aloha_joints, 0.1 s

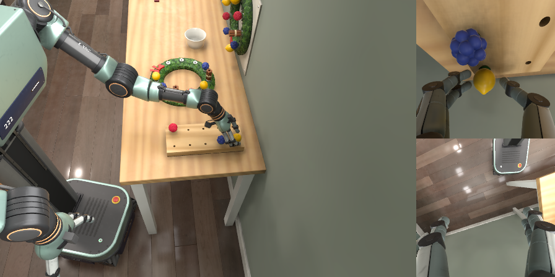R joints -14 144 126 -50 49 118, 397 -332 342, 0 0 -100, 0 100 0, 126, tips 0 -75 146, 12 74 147, -12 74 147. L joints 40 2 48 1 -53 -90, 751 263 68, 57 2 -82, -3 100 0, 50, tips 0 34 145, 12 -33 147, -12 -33 147. Torso joints 798. Base. Camera 690 -445 1048, -5 57 -82, 98 17 6
[0.703, 0.039, 0.836, 0.026, -0.930, -1.565, 0.39, 0.000, 0.034, 0.145, 0.012, -0.033, 0.147, -0.012, -0.033, 0.147, -0.246, 2.505, 2.204, -0.870, 0.852, 2.055, 1.00, 0.000, -0.075, 0.146, 0.012, 0.074, 0.147, -0.012, 0.074, 0.147, 0.798, 0.000, 0.000, 0.000]

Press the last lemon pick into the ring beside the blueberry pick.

[0.706, 0.039, 0.826, 0.026, -0.923, -1.565, 0.31, 0.000, 0.029, 0.145, 0.012, -0.028, 0.147, -0.012, -0.027, 0.147, -0.245, 2.505, 2.205, -0.871, 0.852, 2.056, 1.00, 0.000, -0.075, 0.146, 0.012, 0.074, 0.147, -0.012, 0.074, 0.147, 0.798, 0.000, 0.000, 0.000]
